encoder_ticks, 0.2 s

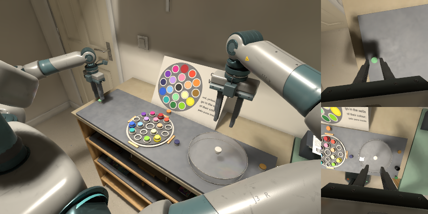R joints 121 46 -98 102 -67 99 -124, 560 -268 248, 0 0 -100, 0 -100 0, 44. L joints 85 67 -77 100 90 -98 32, 566 472 59, 0 0 -100, 0 -100 0, 40. Torso joints 617. Base. Camera 54 -364 664, 64 47 -61, 58 -81 -1
3419,2574,932,3211,1289,3180,641,44,3015,2816,1167,3188,3067,934,2415,40,617,0,0,2048

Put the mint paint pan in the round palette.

3419,2574,932,3211,1289,3180,641,44,3014,2818,1166,3189,3064,935,2415,40,617,0,0,2048
